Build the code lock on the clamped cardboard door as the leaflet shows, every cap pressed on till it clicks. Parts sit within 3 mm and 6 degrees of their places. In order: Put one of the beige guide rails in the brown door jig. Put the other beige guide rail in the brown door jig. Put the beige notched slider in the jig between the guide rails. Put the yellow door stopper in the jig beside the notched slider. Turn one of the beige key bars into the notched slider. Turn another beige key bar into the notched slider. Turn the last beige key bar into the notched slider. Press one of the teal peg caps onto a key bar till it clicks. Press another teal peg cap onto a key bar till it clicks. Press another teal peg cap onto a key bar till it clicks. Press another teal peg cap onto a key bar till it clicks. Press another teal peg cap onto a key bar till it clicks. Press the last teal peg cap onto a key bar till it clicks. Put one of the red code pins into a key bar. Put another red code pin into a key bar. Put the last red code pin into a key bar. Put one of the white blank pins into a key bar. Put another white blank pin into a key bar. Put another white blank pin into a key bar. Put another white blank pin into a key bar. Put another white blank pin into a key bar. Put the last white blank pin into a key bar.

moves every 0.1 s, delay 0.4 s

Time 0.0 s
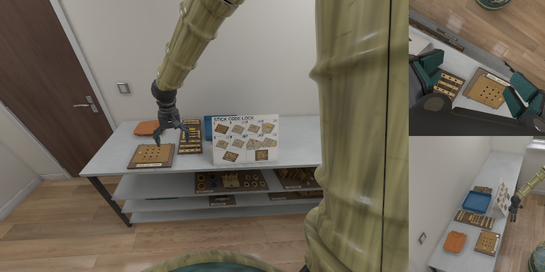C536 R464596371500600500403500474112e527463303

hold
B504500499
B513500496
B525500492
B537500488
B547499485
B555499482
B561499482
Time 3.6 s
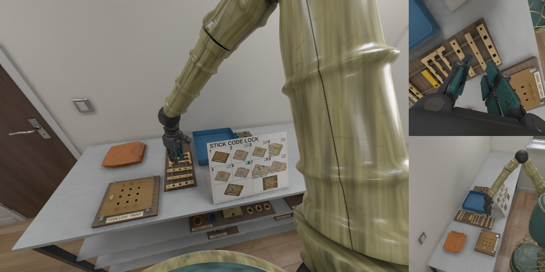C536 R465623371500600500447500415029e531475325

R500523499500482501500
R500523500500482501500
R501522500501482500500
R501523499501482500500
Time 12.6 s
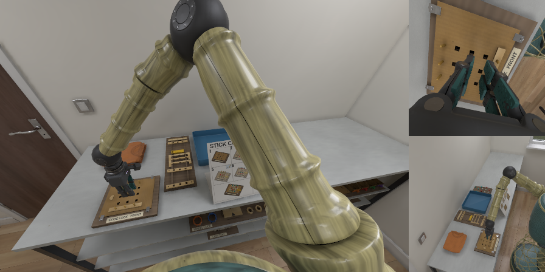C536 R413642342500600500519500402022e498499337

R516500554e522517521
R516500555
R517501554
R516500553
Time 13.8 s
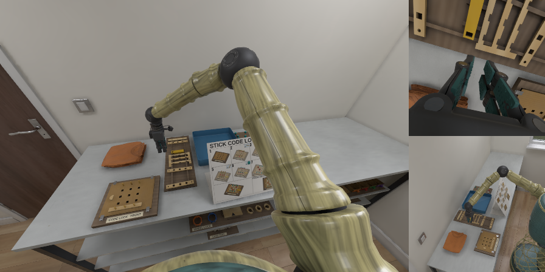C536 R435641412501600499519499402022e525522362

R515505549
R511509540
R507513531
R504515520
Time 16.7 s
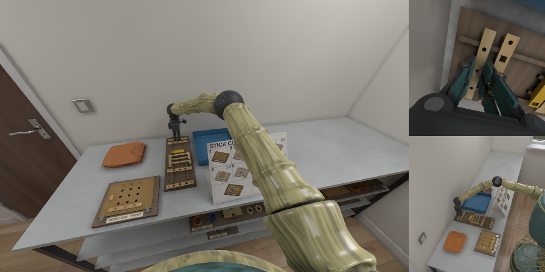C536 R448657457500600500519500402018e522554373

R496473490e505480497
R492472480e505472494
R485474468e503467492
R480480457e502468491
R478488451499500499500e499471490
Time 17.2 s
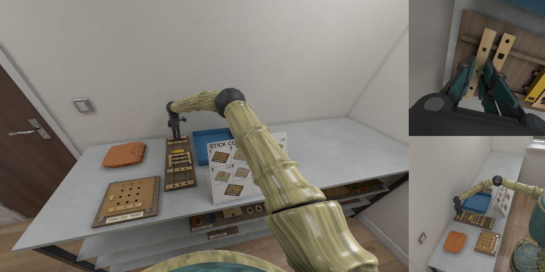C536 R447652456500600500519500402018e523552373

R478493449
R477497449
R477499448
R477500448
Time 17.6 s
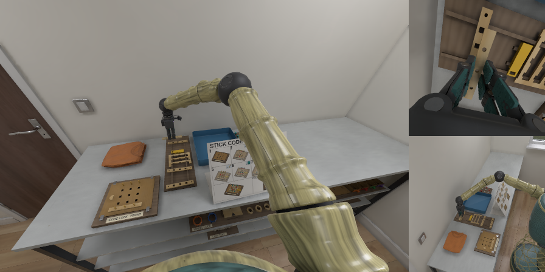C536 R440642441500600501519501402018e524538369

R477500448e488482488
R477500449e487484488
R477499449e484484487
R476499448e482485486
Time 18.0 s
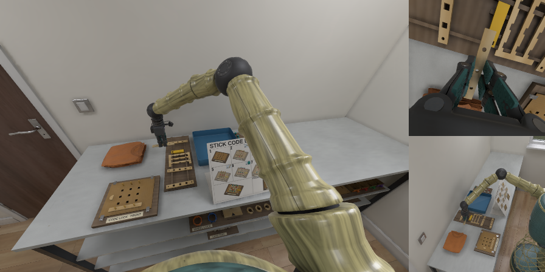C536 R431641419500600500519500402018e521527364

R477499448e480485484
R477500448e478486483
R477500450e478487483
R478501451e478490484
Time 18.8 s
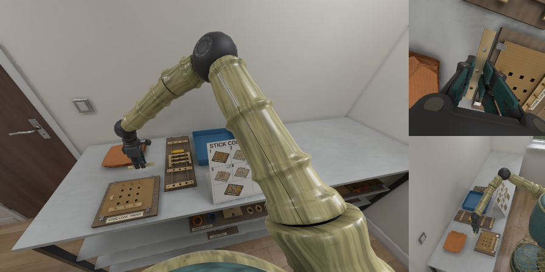C536 R411641375501600500519500402018e505512351

R496513492e492506500
R499512498500500500500e495506502
R500507500
R500503500
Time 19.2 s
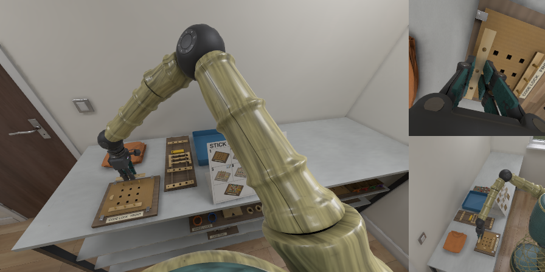C536 R404643359501600500519500402018e496509345

hold
hold
hold
hold
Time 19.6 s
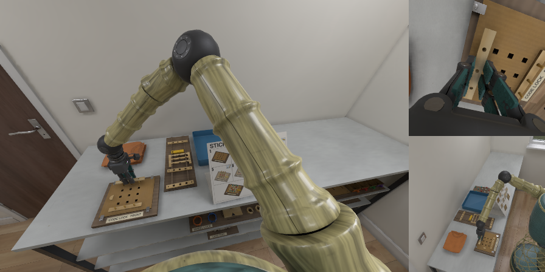C536 R403647358501600500519500402018e494512345

R500501499
R499502499500500501500
R499503499
R500502499
R500502499
R500502500
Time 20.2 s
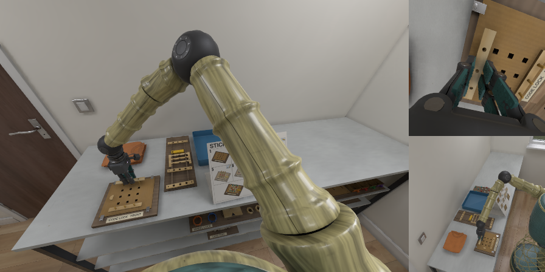C536 R403648358500600500519500402018e493512345

R500503500
R500503500
R500504500
R500506500
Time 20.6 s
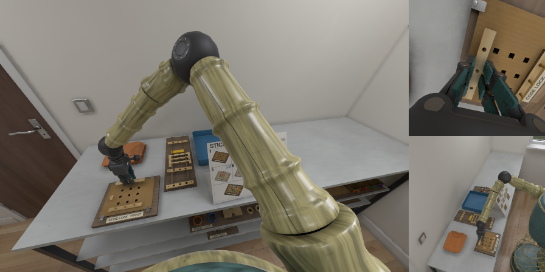C536 R403649358500600500519500402018e493512345

R500507500
R500507500
R500506500
R500506500
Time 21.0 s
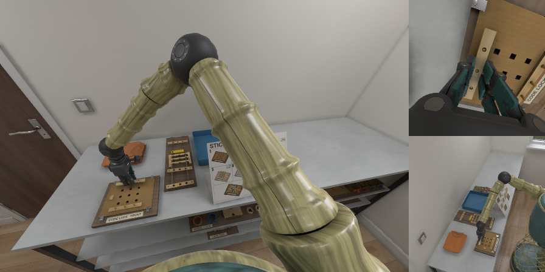C536 R403650358500600500519500402018e492513345

R500504499
R500503499
hold
hold
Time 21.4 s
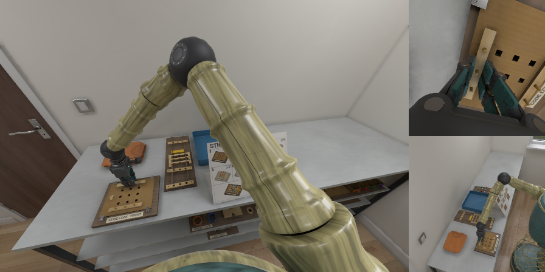C536 R403653358500600500519500402018e491515345

R500501500500500500510
R500501500500500500509
hold
hold
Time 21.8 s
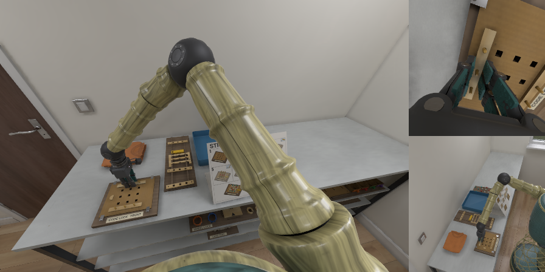C536 R403654358500600500519500402018e490515345

hold
hold
R500492500
R502483501500500500495
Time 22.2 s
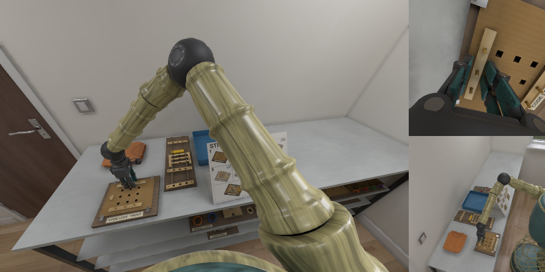C536 R403654358500600500519500402027e490515345

R509477507
R517478514
R527484525e532493512
R536490533
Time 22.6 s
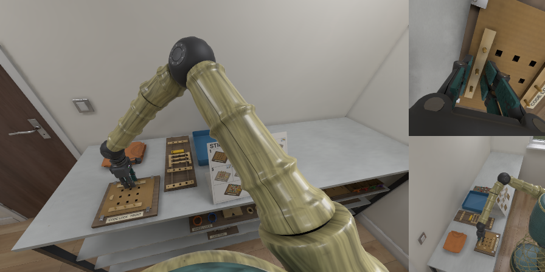C536 R403652358500600500519500402026e491515345

R542495537
R542497537500499500500
R541499537
R541500536500499499500e537505515
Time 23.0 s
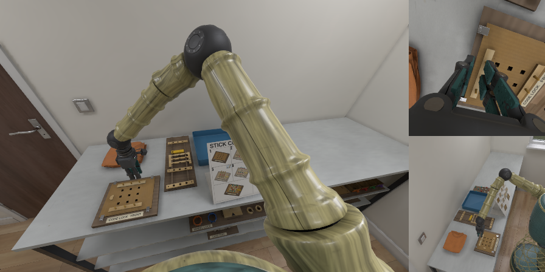C536 R412644366500600501519501402022e501509347

R542501537
R541501537
R540501535500499500500
R537502533
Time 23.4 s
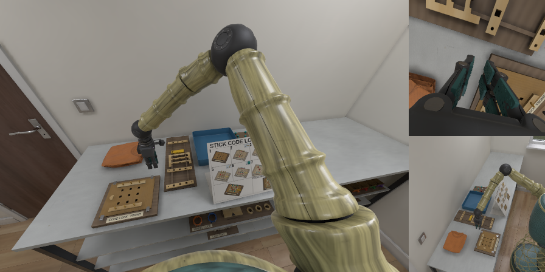C536 R430643382499600500520500402022e517509353

R532505528e526509509
R526509522e519510508
R517512515e510510506
R509512509
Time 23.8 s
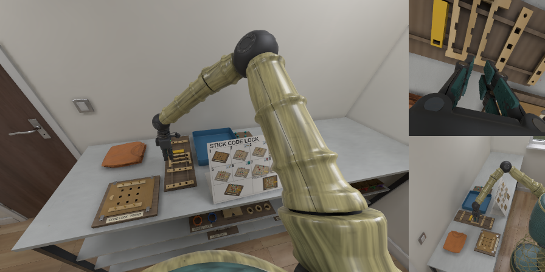C536 R448644397500600500521500402022e533511358

R504510504
R501507501
R500503500
hold
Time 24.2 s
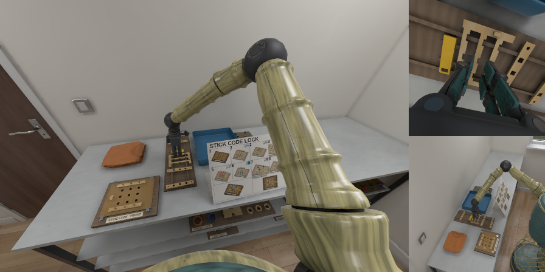C536 R458648406500600500521500402022e542515362

hold
hold
R501503500
R502506500500499499500
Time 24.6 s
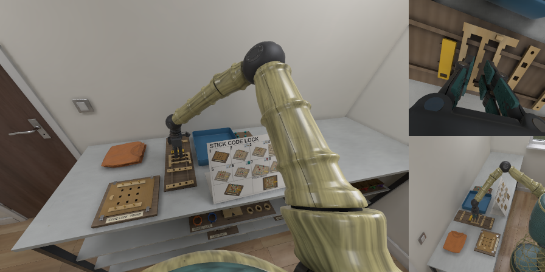C536 R458650406500600500521500402022e541517363

R502509500
R500510500
R500510499
R500508499
R500505500
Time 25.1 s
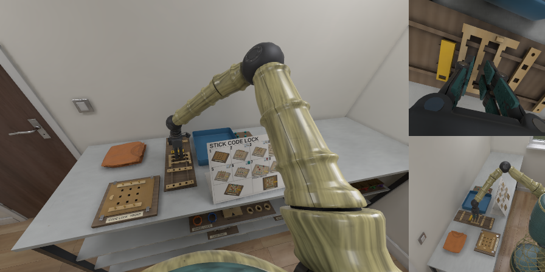C536 R459652406501600500522500402022e541518363

R499503500
hold
hold
R500499500500500500479
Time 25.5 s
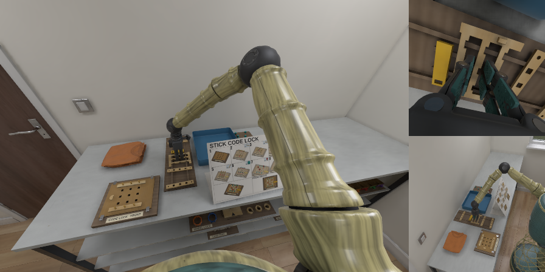C536 R459656406501600500522500402022e540520364

hold
hold
hold
hold
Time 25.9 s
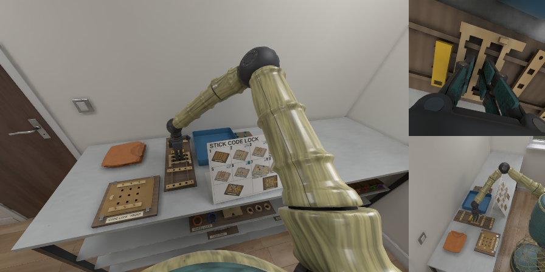C536 R459657406501600500522500402022e539520364

hold
R500492499
R499483498
R493476491
R486475483e498483491
R476478473500501500500e488483489
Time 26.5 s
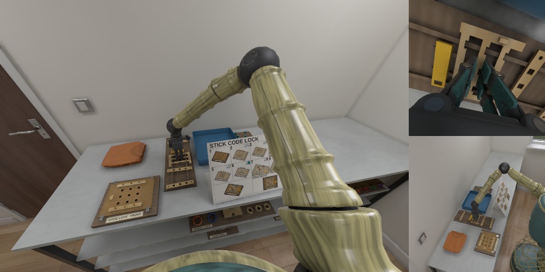C536 R459656407501600500522500402013e539520364

R469485464e479484488
R465492459e472486487
R464496458500501500500e469489488
R464499459e468492488
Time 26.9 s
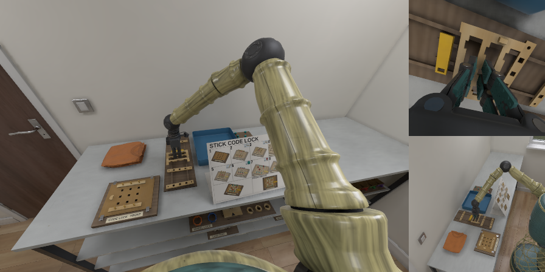C536 R456648403500600500522500402013e539514361

R464500459e468493487
R465500458e467494486
R464499458499501500500e467494485
R464499458e467496485
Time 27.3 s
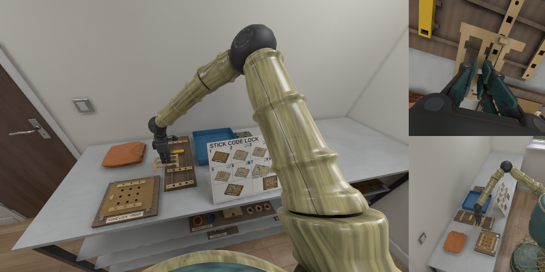C536 R442643386501600501520500402013e528508356

R464500458e467497484
R466501460e468498484
R469503463500501501500e469500484
R474507469e473503487
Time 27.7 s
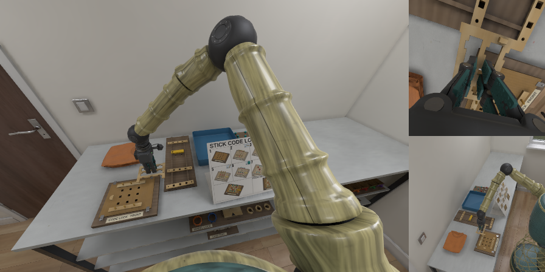C536 R426643369501600500519500402013e513505349

R480510476
R488513486
R495514495
R499512499
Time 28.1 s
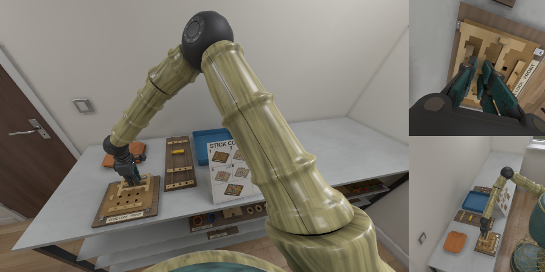C536 R411644351501600500518500402013e498504342

R500507500
R500503500
hold
hold
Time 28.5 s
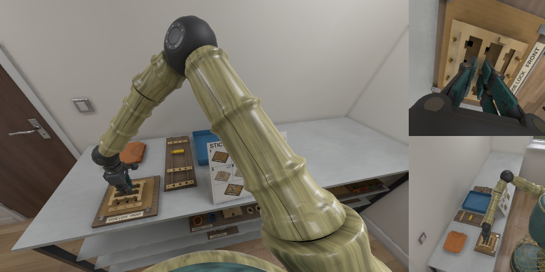C536 R406649345500600500518500402013e491507339

hold
hold
R500499500
hold
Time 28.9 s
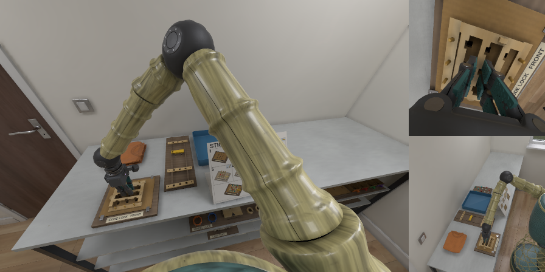C536 R406651345500600500518500402013e490508339

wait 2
R500500501500500499500
R500501501
R500502500
hold
R500501499
R500502500
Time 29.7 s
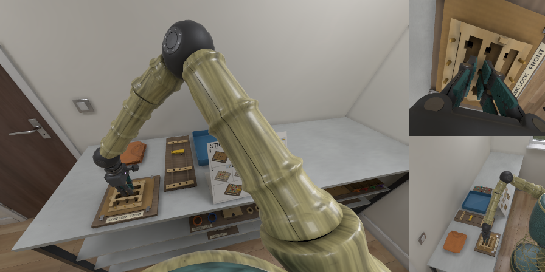C536 R406651345501600500518500402013e490508339

R500503500
R500503500
R501503500
R500504500
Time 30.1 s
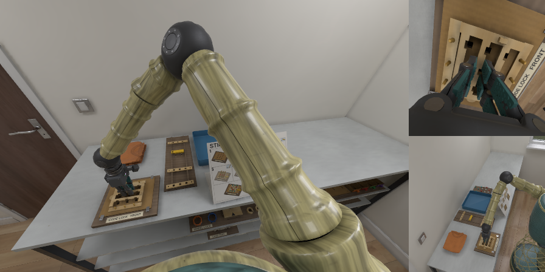C536 R406652345501600500518500402013e489508340

hold
hold
hold
R501500499500500500510
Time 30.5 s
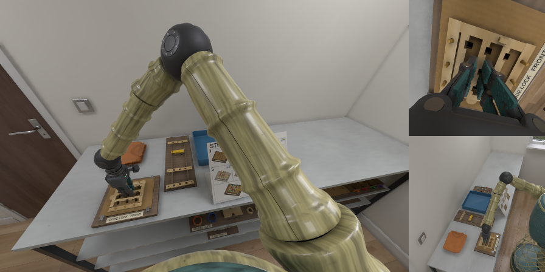C536 R406653345501600500518500402013e489509340

R501500500500500500508
R500500500
hold
hold
hold
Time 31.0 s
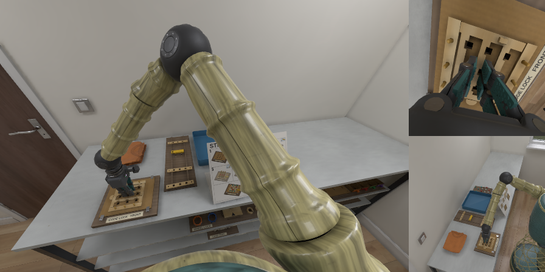C536 R406654345501600500518500402014e488510340

R500492500
R501484501500500500514
R505479507
R510479516
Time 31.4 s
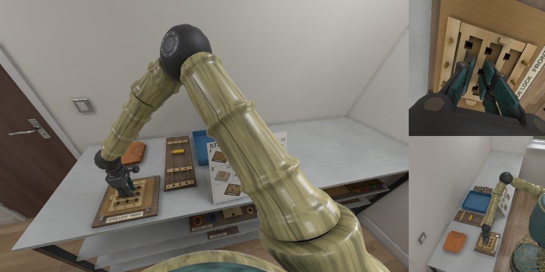C536 R406654345501600500518500402021e488509340

R518483529e528496514
R525489538e532500519
R528495543e532503519
R528498544e531506518
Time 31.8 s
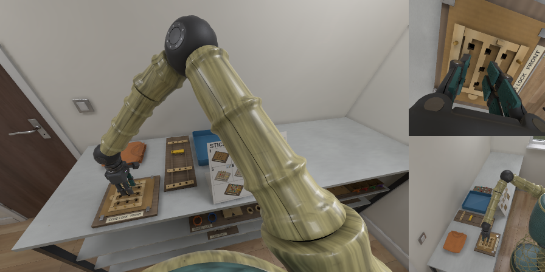C536 R407647347501600501518500402035e491506340

R528499544
R529500544
R529500545
R529500544
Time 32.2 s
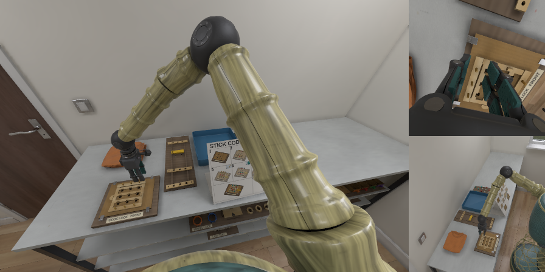C536 R418643363500600500518500402035e504506346

R529500544e529511515
R529500544
R528500544
R528500544501499500500
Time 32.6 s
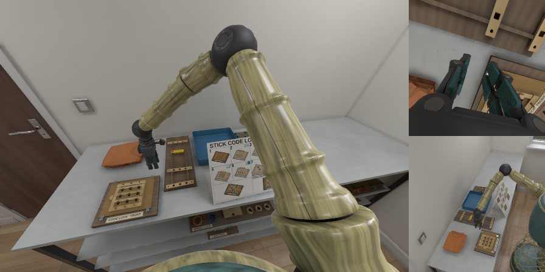C536 R430643383500600500518500402035e517509353

R527501542
R525502538500500500500
R521504532e517514510
R517507526
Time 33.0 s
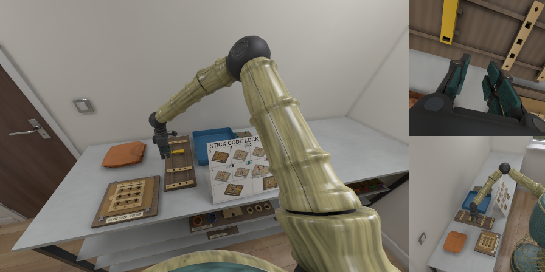C536 R443643402500600500518500402035e529514359

R511509518
R506509511
R503508505
R502506502
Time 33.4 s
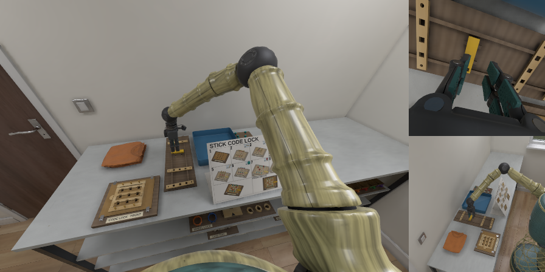C536 R453645417500600499519499402035e538520364

hold
hold
hold
R499503500
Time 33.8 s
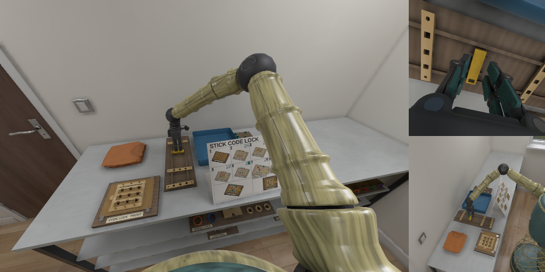C536 R456649422500600499519499402035e539525366

R499507500
R500511500
R500513500
R500512500
R499510500
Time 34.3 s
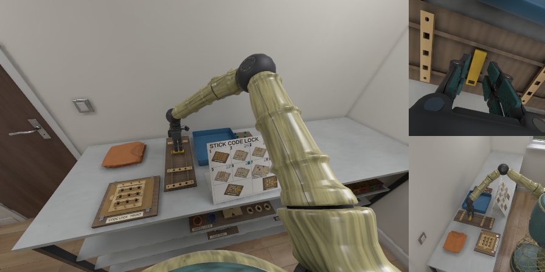C536 R456650422500600500519500402035e539525366

R499506499
R500503499
R500501499
R500501500500500500466
